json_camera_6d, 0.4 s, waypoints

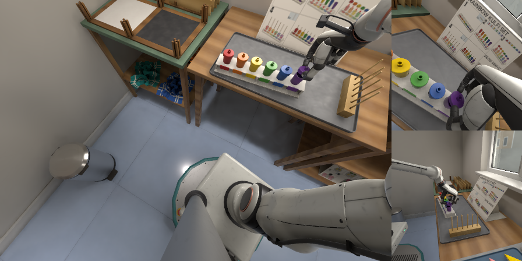R 435 -233 577, -6 50 86, 38 -79 48, 23, tips 24 36 155, 24 98 156, 9 64 89, -15 61 79, -31 60 72. Base. Camera 550, 0 -37 -93
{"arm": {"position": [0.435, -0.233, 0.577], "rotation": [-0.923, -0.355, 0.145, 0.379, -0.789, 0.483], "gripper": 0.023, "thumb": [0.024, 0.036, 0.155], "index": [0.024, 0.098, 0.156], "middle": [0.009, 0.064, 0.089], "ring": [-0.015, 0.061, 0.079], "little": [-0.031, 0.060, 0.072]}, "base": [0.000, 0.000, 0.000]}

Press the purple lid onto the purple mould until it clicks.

{"arm": {"position": [0.433, -0.229, 0.585], "rotation": [-0.923, -0.355, 0.146, 0.380, -0.791, 0.480], "gripper": 0.009, "thumb": [0.025, 0.053, 0.149], "index": [0.027, 0.080, 0.149], "middle": [0.009, 0.064, 0.089], "ring": [-0.015, 0.062, 0.079], "little": [-0.030, 0.059, 0.073]}, "base": [-0.001, 0.001, 0.000]}
